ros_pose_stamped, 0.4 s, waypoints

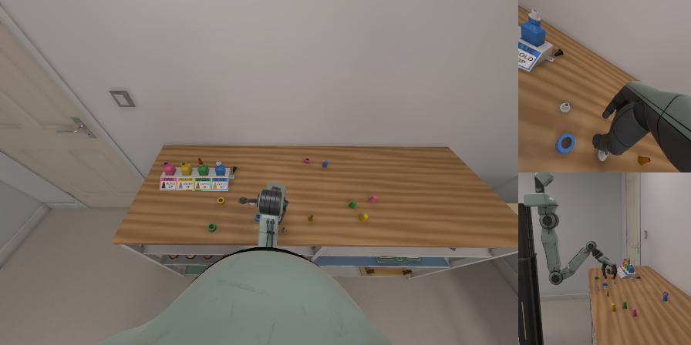R 491 -13 81, 0 1 -100, 98 -21 0, 24, tips 19 26 149, 20 86 150, 8 52 89, -13 49 79. Base. Head 5 50. Camera 106 6 758, 64 5 -77, 8 -100 0
pose: {position: {x: 0.4913, y: -0.0127, z: 0.0810}, orientation: {x: -0.777, y: -0.630, z: -0.005, w: 0.002}}
gripper: {position: 0.0238}
thumb: {thumb_x: 0.0194, thumb_y: 0.0263, thumb_z: 0.1486}
index: {index_x: 0.0196, index_y: 0.0860, index_z: 0.1503}
middle: {middle_x: 0.0081, middle_y: 0.0525, middle_z: 0.0891}
ring: {ring_x: -0.0134, ring_y: 0.0488, ring_z: 0.0795}
base: {forward: 0.0000, left: 0.0000, turn_left: 0.000}
head: {pan: 0.080, tilt: 0.879}

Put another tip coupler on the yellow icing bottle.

pose: {position: {x: 0.4569, y: -0.0607, z: 0.0544}, orientation: {x: -0.798, y: -0.602, z: 0.001, w: 0.002}}
gripper: {position: 0.0237}
thumb: {thumb_x: 0.0196, thumb_y: 0.0264, thumb_z: 0.1486}
index: {index_x: 0.0198, index_y: 0.0853, index_z: 0.1495}
middle: {middle_x: 0.0081, middle_y: 0.0527, middle_z: 0.0894}
ring: {ring_x: -0.0134, ring_y: 0.0487, ring_z: 0.0793}
head: {pan: 0.082, tilt: 0.880}
